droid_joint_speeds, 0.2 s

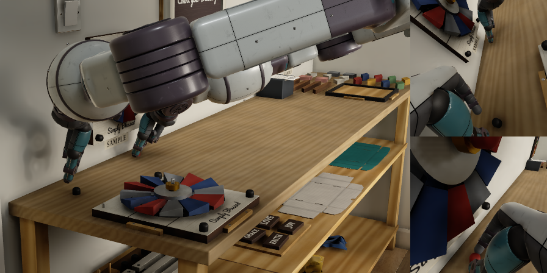R joints 87 5 -97 64 26 -81 145, 879 95 22, 43 21 -88, 48 -88 3, 4, tips 23 40 154, 24 75 155, 9 54 86. L joints 73 62 -70 88 80 -37 -27, 767 404 57, 17 13 -98, -71 71 -3, 15, tips 21 -33 154, 23 -82 155, 9 -54 93. Torso joints 510. Base. Camera -402 1255 531, 65 -72 -27, -74 -67 2

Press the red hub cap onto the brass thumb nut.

[0.00, 0.00, 0.00, 0.00, 0.00, 0.00, 0.00, 1.00, 0.000, 0.000, 0.000, 0.000, 0.000, 0.000, 0.000, 0.000, 0.000, -0.09, 0.01, 0.00, 0.04, -0.04, 0.13, 0.04, 0.87, 0.000, 0.000, 0.000, 0.000, 0.000, 0.000, 0.000, 0.000, 0.000, 0.000, 0.000, 0.000, 0.00]
